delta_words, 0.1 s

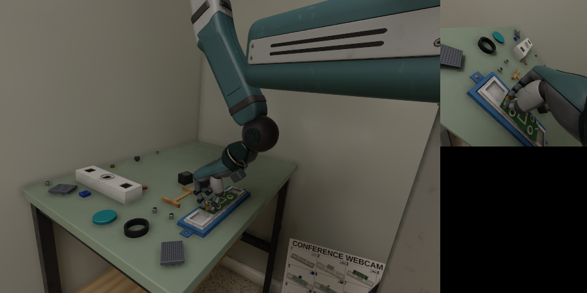R -10 295 511, 4 100 9, -88 -1 47, 2, tips 16 33 124, 17 57 125, 6 44 71. Base. Camera 1133, 2 26 96, 100 -8 0

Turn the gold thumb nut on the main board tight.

R right 1 down 1 away 1 tipnear 13 cw 24 tipleft 11 close 2t503514495i501490496m500500497 B500500500
